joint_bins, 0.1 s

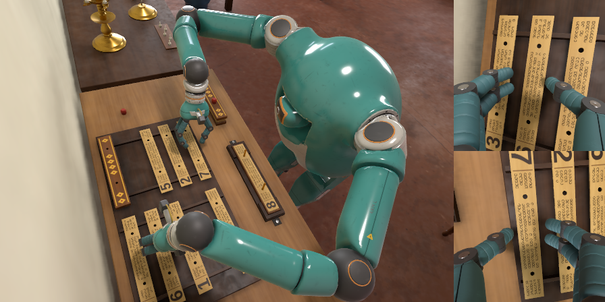R joints 86 66 -57 128 -99 76 -97, 429 -102 56, 13 29 -95, 99 -6 11, 42, tips 0 -30 145, 12 29 147, -12 29 146. L joints 86 63 -52 88 -92 70 -136, 623 178 62, 25 -36 -90, -97 -8 -23, 42, tips 0 30 145, 12 -29 147, -12 -29 146. Torso joints 399. Base. Camera 644 445 793, -33 -51 -80, -91 41 11

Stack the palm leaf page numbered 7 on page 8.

135 120 123 121 131 141 130 85 128 128 128 128 128 128 128 128 128 128 128 128 128 128 128 128 86 128 128 128 128 128 128 128 128 128 128 128 128 128
